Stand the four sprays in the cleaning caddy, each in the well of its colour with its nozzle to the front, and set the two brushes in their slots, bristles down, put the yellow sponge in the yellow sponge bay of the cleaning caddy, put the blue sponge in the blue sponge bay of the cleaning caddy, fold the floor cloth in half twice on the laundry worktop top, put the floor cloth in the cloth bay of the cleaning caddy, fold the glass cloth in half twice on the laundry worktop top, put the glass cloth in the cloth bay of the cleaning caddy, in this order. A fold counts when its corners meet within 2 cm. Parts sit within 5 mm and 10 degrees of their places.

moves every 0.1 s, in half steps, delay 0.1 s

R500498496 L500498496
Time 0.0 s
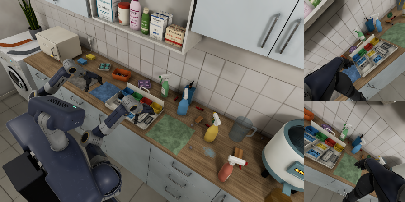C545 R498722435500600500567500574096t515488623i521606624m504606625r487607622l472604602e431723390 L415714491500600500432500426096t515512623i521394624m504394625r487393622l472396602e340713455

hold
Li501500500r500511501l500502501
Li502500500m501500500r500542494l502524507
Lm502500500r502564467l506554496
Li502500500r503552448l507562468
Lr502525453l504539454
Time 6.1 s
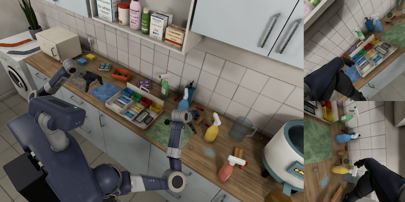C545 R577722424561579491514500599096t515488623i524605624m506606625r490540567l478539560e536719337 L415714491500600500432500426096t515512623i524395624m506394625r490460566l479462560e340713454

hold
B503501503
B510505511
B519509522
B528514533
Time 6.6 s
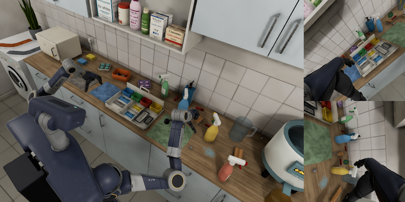C545 R576721427561579492513500599096t515488623i524605624m506606625r490540567l478539560e537719341 L414714492500600500434500425096t515512623i524395624m506394625r490460566l479462560e339713455

B536518542
B542522550
B547524555
B549526558
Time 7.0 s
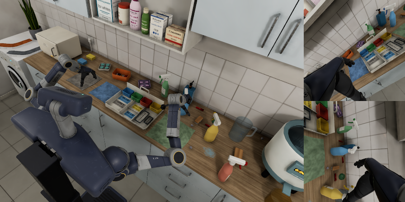C545 R569722465562579500501500600096t515488623i524605624m506606625r490540567l478539560e540719373 L400714508500600500443500418096t515512623i524395624m506394625r490460566l479462560e330713462

B550526559
B548525558
B545524554
B541521548
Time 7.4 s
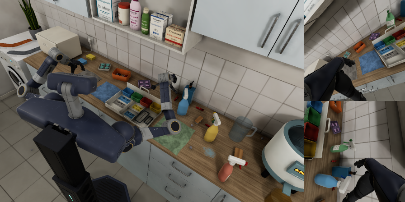C545 R551722515561579510483500598096t515488623i524605624m506606625r490540567l478539560e539719419 L376714528500600500459500409096t515512623i524395624m506394625r490460566l479462560e316713469

B535517541
B527513532
B518509522
B509504510
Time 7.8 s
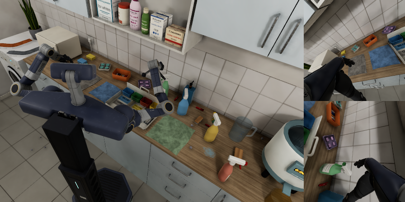C545 R531722549559579518470501595096t515488623i524605624m506606625r490540567l478539560e533719452 L357715540500600499471499404096t515512623i524395624m506394625r490460566l479462560e305713473

R503498490
hold
hold
hold
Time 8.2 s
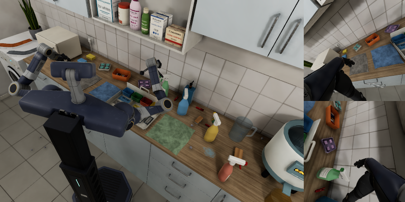C545 R529721552559579519469500595096t515488623i524605624m506606625r490540567l478539560e532719456 L354714540500600500473500404096t515512623i524395624m506394625r490460566l479462560e303713473

hold
hold
hold
hold
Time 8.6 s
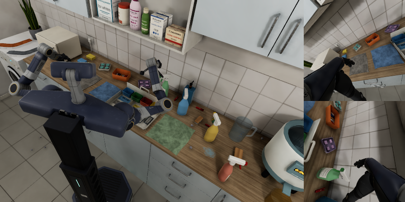C545 R529722553559579519469500595096t515488623i524605624m506606625r490540567l478539560e531719457 L354715541500600499473499404096t515512623i524395624m506394625r490460566l479462560e304713474

hold
R515498485500504500500t500502501i500497501m500498500
R529500470499510502500t500510501i500487501m500490500
R551500450501520503500t500511501i500485501m500488500
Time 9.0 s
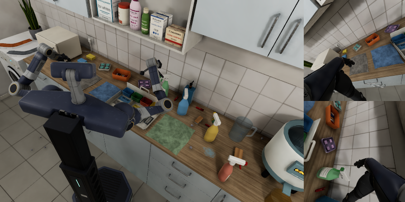C545 R530722552559579519470500595096t515488623i524605624m506606625r490540567l478539560e532719456 L354714540500600500473500404096t515512623i524395624m506394625r490460566l479462560e303713474

R570496431500528504500t500513501i500488500m500488500
R586496417499536506500t500512500i500490500m500488500
R591498412499542506500t500512500i500489500m500488500e526502450
R593498413500548504500t500511500i500496500m500488500e523494456
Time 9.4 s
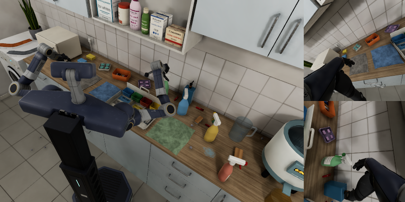C545 R544721537559581507489500599072t515503625i524588626m506591625r490540567l478539560e537722447 L354714540500600500473500404096t515512623i524395624m506394625r490460566l479462560e304713474

R590496414500550504500t500505500i500496500m500495500e519494460
R587498415499550506500t500504500i500498500m500496500e515498463
R586498418501550507500r500500499e512496468
R585496420502550505500t500512499i500493499m500494499r500500497l501500498e511494470
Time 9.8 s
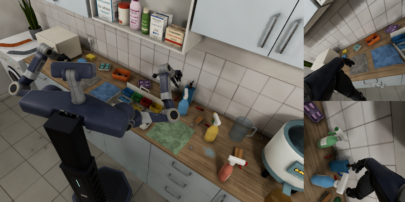C545 R564721518554583486526500596054t515512625i524581626m506581625r490540567l478539560e541721437 L354714540500600500473500404096t515512623i524395624m506394625r490460566l479462560e304713474

R585498420502550505500t500502500i500498500m500498500r500500499l501500500e510492472
R584500422503550504500t500499500i500501500m500501500e509492475
R584498422503550504500r500500501l500500501e508488477
R585498420503550504500
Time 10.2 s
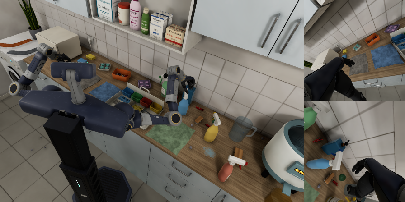C545 R582721500541586469561500579045t515517624i524578625m506578625r490540565l479539559e544720430 L354714540500600500473500404096t515512623i524395624m506394625r490460566l479462560e304713474

R586500417505550503500
R588502413505548503500t500499500
R589504411505548503500
R591508408504548500500e506478485
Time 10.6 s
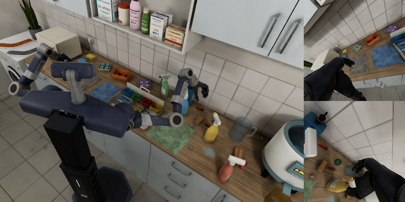C545 R601722481524588459586500551050t515514624i524580625m506580625r490540566l479539560e545717426 L355714540500600500473500404096t515512623i524395624m506394625r490460566l479462560e304713474

R591514408504544500500e506474485
R584520413504538500500
R568528425504530500500
R545530449503520499500
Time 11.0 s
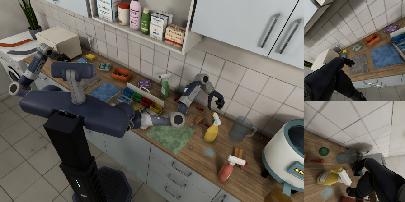C545 R620725461508590457598501519051t515514624i524580625m506580625r490540566l479539560e546712423 L355714540500600500473500404096t515512623i524395624m506394625r490460566l479462560e304713474

R522530471501512498500
R506518488
R500506496499502497500
hold
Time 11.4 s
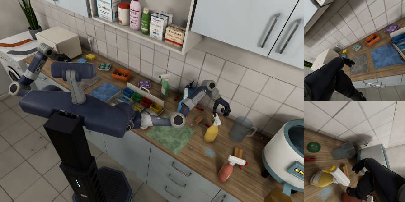C545 R627731453503591458600501508051t515514624i524580625m506580625r490540566l479539560e546713422 L355714540500600500473500404096t515512623i524395624m506394625r490460566l479462560e304713474

hold
hold
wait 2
R496496498
R496496500
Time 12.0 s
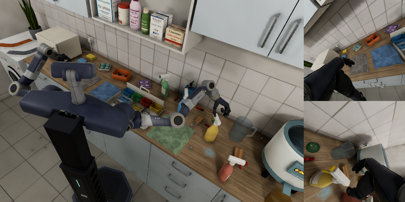C545 R627731453503590458600500508051t515514624i524580625m506580625r490540566l479539560e546713422 L355714540500600500473500404096t515512623i524395624m506394625r490460566l479462560e304713474

hold
hold
hold
R496512498t500505500i500495500m500495500
R496526498502500501500
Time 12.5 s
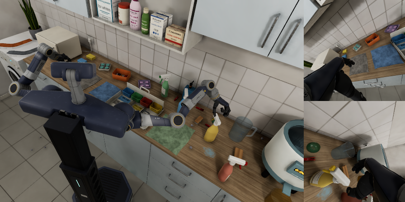C545 R626731454503590458600500508051t515514624i524580625m506580625r490540566l479539560e546713422 L355714540500600500473500404096t515512623i524395624m506394625r490460566l479462560e304713474

R497538496t500505500i500495500m500495500
R498540495t500504500i500495500m500495500
R498536495t500504500i500495500m500495500
R498528495t500504500i500495500m500495500
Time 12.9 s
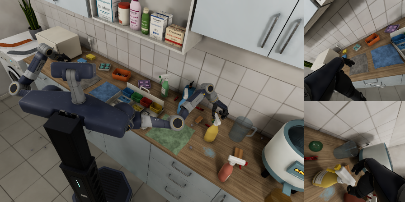C545 R626739453503591458600500508040t515519624i524574626m506574625r490540566l479539560e546718421 L355714540500600500473500404096t515512623i524395624m506394625r490460566l479462560e304713474

R498516495t500504500i500495500m500495500
Rt500504500i500495500m500495500
Rt500505500i500495500m500495500
Rt500505500i500494500m500495500
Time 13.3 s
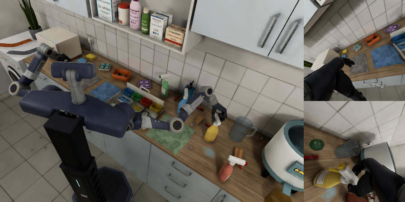C545 R626743453503591458600500508029t515524625i524568626m506568625r490540566l479539560e545721420 L355714540500600500473500404096t515512623i524395624m506394625r490460566l479462560e304713474

Rt500505500i500494500m500495500
Rt500505500i500499500m501500500
R496500498t500505499i500497499m500498499
Rt501513496i499493497m500495497r500500498l500500498
Rt501519493i498488496m499489495r500500497l501500497
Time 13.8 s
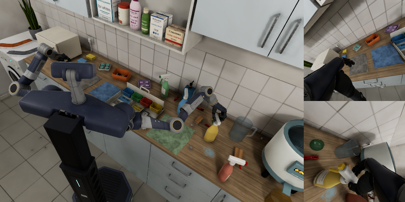C545 R626743453503591458600500508021t515529625i524564626m506565625r490540566l479539560e545721420 L355714540500600500473500404096t515512623i524395624m506394625r490460566l479462560e304713474

Rt502520493i498488496
Rt502520493m500489496r500500497l501501497
R498496499i498488496r500500497
R498486499l500500498
R498472499m499490496r500500497l500500498
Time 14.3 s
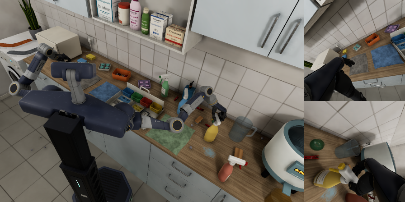C545 R626743453503591458600500508018t516530624i524563625m507563625r490540562l479540555e545721420 L355714540500600500473500404096t515512623i524395624m506394625r490460566l479462560e304713474

R497462496
R496462498r500501497l500501498
R496472498
hold
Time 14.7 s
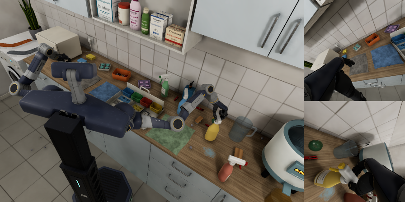C545 R626738453503591458600500508018t516529624i523563625m506563625r490540559l479540553e546718421 L355714540500600500473500404096t515512623i524395624m506394625r490460566l479462560e304713474

Rt501520493r500501498l500501498
hold
hold
Rt500520493r499502499
